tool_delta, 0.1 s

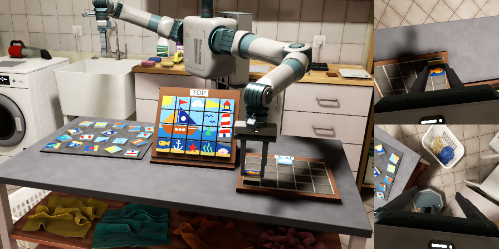R -433 310 1938, 0 100 0, -17 0 98, 128. L 213 553 1058, 0 100 0, -98 0 20, 51. Base. Camera 610, 0 35 94, 100 0 0

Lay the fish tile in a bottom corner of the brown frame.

R500500500500500500500 L500500504500500500494 B500500500
